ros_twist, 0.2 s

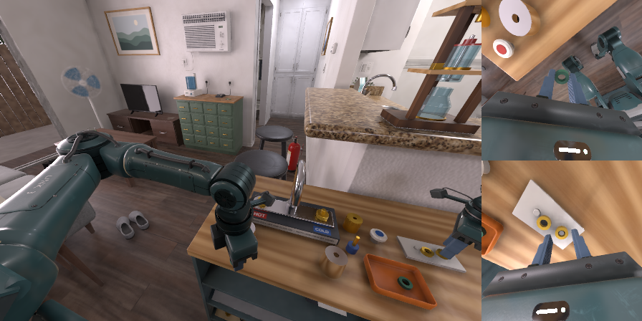R 559 -432 42, 1 1 -100, 82 -57 0, 38. L 315 107 108, 0 0 -100, -77 -64 0, 26. Base. Camera 115 28 491, 81 27 -51, 32 -95 0

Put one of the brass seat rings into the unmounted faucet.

right_twist: {linear: {x: 0.000, y: -0.001, z: -0.059}, angular: {x: 0.00, y: 0.00, z: 0.00}}
right_gripper: {position: 0.038}
left_twist: {linear: {x: 0.000, y: 0.000, z: 0.000}, angular: {x: 0.00, y: 0.00, z: 0.00}}
left_gripper: {position: 0.000}
cmd_vel: {linear: {x: 0.000, y: 0.000}, angular: {z: 0.00}}
